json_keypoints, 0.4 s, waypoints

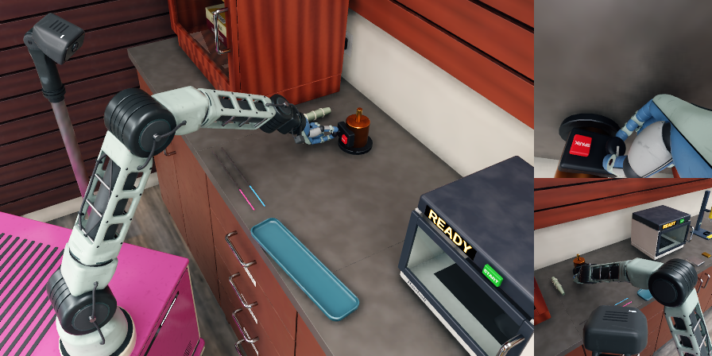R 719 562 948, 86 51 -6, -23 28 -93, 11, tips 14 22 104, 13 54 105, 6 37 53, -9 35 48, -18 35 44. Camera 906 -639 1856, -23 71 -67, 95 30 -1
{"arm": {"points": [616.0, 501.7, 955.1, 722.8, 558.1, 962.0, 715.6, 566.8, 933.3], "thumb": [13.6, 22.3, 104.4], "index": [13.1, 54.2, 105.4], "middle": [5.6, 37.5, 53.4], "ring": [-8.8, 35.0, 48.1], "little": [-18.2, 34.8, 43.7]}}

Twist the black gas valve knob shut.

{"arm": {"points": [623.5, 490.9, 948.1, 721.0, 561.1, 956.0, 719.6, 562.4, 936.1], "thumb": [13.6, 30.6, 102.5], "index": [14.6, 45.5, 102.7], "ring": [-8.5, 34.8, 48.3], "little": [-17.8, 34.4, 43.8]}}
